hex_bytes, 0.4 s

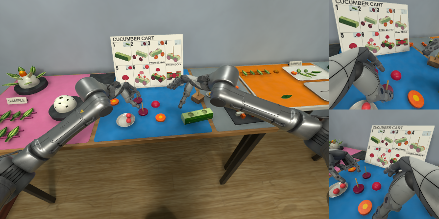R 46 427 520, -60 80 -8, -30 -13 95, 104, tips 9 -10 133, 25 112 135, 6 112 135, -11 113 131. L -125 461 528, 62 78 6, 7 2 -100, 37, tips 13 -14 134, 16 -87 136, 7 -47 80, -11 -43 71. Base. Camera 557, 0 71 71, 100 0 0

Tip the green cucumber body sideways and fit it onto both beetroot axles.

7557717E888F64A4CE0158008008008008008008008008008008008007689976807814AE9339EE800800800800800800800800800800800800800800800
